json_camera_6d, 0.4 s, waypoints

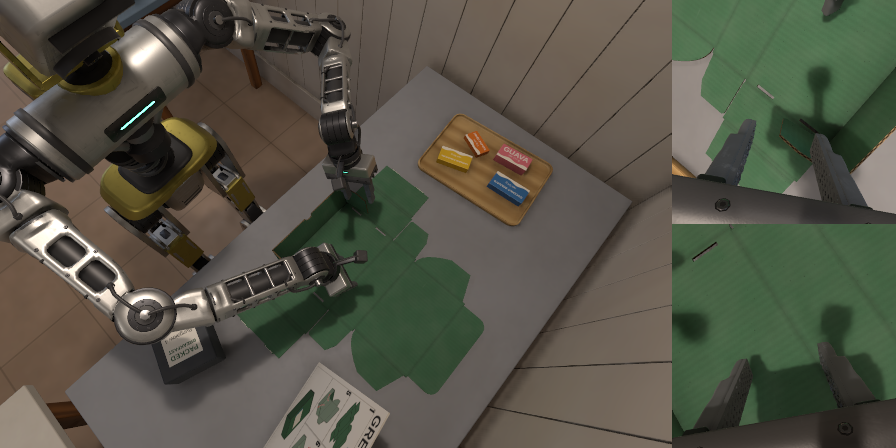R 24 118 913, 36 17 92, 45 83 -33, 62. L 56 -69 901, 27 60 76, -88 -17 45, 52. Base. Camera 926, 0 -38 -92
{"right": {"position": [0.024, 0.118, 0.913], "rotation": [0.819, -0.529, -0.220, 0.447, 0.830, -0.334], "gripper": 0.062}, "left": {"position": [0.056, -0.069, 0.901], "rotation": [-0.397, 0.785, -0.476, -0.878, -0.174, 0.445], "gripper": 0.052}, "base": [0.000, 0.000, 0.000]}

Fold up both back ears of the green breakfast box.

{"right": {"position": [0.008, 0.138, 0.888], "rotation": [0.929, -0.252, -0.271, 0.146, 0.922, -0.358], "gripper": 0.062}, "left": {"position": [0.103, -0.058, 0.902], "rotation": [-0.100, 0.807, -0.583, -0.958, 0.081, 0.276], "gripper": 0.056}, "base": [0.000, 0.000, 0.000]}
